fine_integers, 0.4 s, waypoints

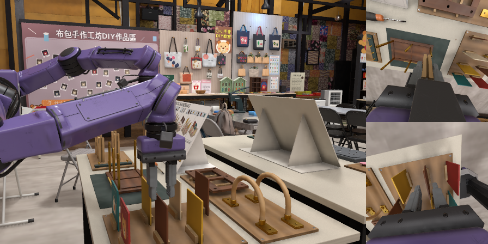R 397 -494 122, 0 0 -100, -99 11 0, 30. L 506 -130 221, -1 0 -100, -11 -99 0, 27. Base. Camera 143 -1082 363, 46 88 -14, 89 -46 0
39734,-49390,12164,20931,-23391,48,2984,50598,-13014,22052,-31351,1680,82,2700,0,0,0

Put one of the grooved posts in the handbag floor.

39731,-49344,12185,20932,-23392,48,2984,50569,-14802,21052,-31360,1580,-62,1706,66,0,11
